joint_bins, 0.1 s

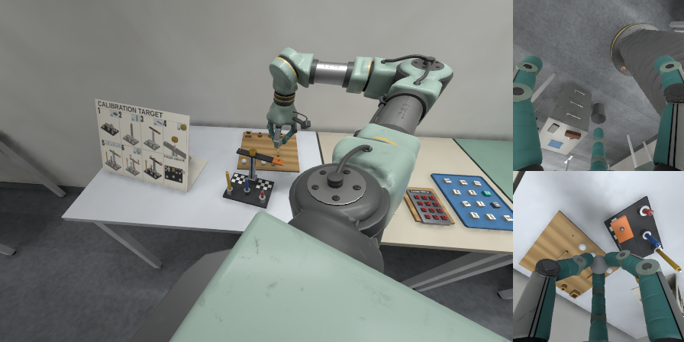R joints 73 104 -75 114 -120 105 114, 268 -559 213, 0 0 -100, 73 68 0, 18, tips 0 -16 146, 15 9 146, -15 9 146. L joints 123 56 -87 117 -111 138 -76, 360 273 430, 0 0 -100, 0 -100 0, 142, tips 0 82 147, 71 -41 147, -71 -41 147. Torso joints 414. Base. Head -59 48. Camera 64 -69 647, 34 -57 -75, -86 -52 0

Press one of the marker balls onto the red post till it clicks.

136 125 124 142 125 133 142 5 128 128 128 128 128 128 128 128 128 128 128 128 128 128 128 128 255 128 128 128 128 128 128 128 128 128 128 128 128 128 128 128
